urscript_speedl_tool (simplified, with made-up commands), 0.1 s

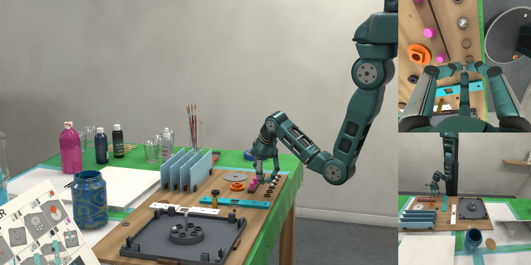R 223 676 1873, 0 100 0, 50 0 -87, 13, tips 0 -16 152, 12 7 152, -13 7 152. Base. Camera 753, -1 25 97, 100 3 0

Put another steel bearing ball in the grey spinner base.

speedl(in_tool([-0.213, 0.082, -0.099, 0.02, -0.01, -0.31]), a=5)
rq_move(254)
set_thumb([0.000, 0.000, 0.000])
set_index([0.000, 0.000, 0.000])
set_middle([0.000, 0.000, 0.000])
set_base([0.000, 0.000, 0.00])
